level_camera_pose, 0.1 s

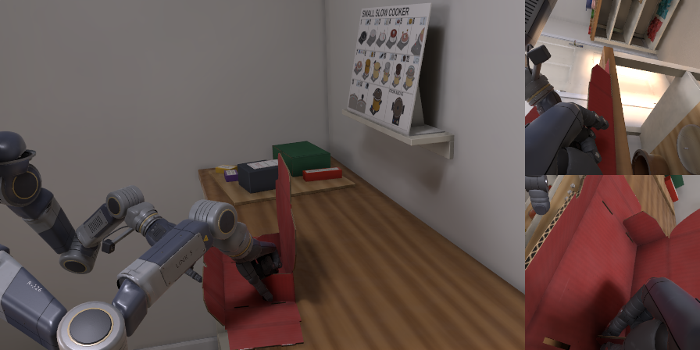R -25 543 1009, 38 92 -12, 19 5 98, 0, tips 11 36 124, 17 48 125, 7 46 60, -10 43 56, -22 42 51. L -190 538 1115, 65 76 6, -32 20 93, 71, tips 15 12 123, 15 -106 124, 6 -43 75, -10 -40 66, -21 -39 59. Base. Camera 1421, -2 28 96, 100 6 0
R494636502538592488519505598000t500500500i500500500m500500500r500500500l500500500 L453634529565576506468520593071t500500500i500500500m500500500r500500500l500500500 B500500500

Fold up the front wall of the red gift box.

R493640502535593488518506598001t507533485i506471482m500499502l501499501 L458631529559581505467518592072t501501500i499499499m500499500l500500501
